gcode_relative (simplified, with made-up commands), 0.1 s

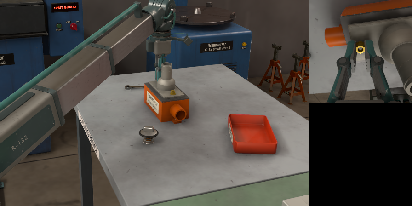R 701 540 100, 0 0 -100, -8 -100 0, 13. Base. Camera 197 -816 635, 31 86 -40, 94 -33 2

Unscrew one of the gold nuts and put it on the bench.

G91 G1 X0.0 Y0.0 Z0.0 A0.0 B0.0 C5.4 S0.0
